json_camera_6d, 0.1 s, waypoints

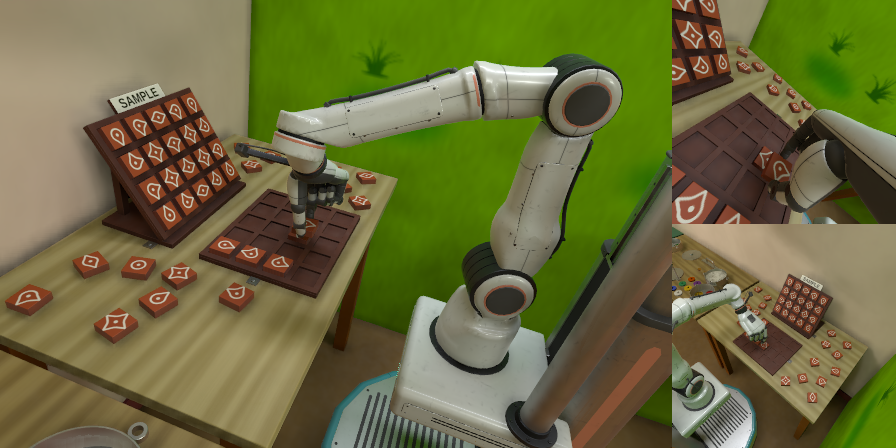R -67 -9 946, -9 82 57, 25 -53 81, 26, tips 21 33 176, 21 97 178, 9 64 89, -14 60 80, -31 59 72. Base. Camera 602, 14 -83 -55
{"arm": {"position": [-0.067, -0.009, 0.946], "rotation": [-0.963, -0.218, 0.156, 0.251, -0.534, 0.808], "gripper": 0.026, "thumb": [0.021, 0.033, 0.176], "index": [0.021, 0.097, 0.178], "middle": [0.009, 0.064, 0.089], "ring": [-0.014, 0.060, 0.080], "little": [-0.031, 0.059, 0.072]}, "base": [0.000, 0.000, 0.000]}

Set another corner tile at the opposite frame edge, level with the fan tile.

{"arm": {"position": [-0.053, -0.041, 0.999], "rotation": [-0.961, -0.224, 0.160, 0.260, -0.547, 0.796], "gripper": 0.011, "thumb": [0.022, 0.048, 0.174], "index": [0.022, 0.085, 0.175], "middle": [0.009, 0.063, 0.089], "ring": [-0.014, 0.060, 0.080], "little": [-0.030, 0.059, 0.073]}, "base": [0.000, 0.000, -0.001]}
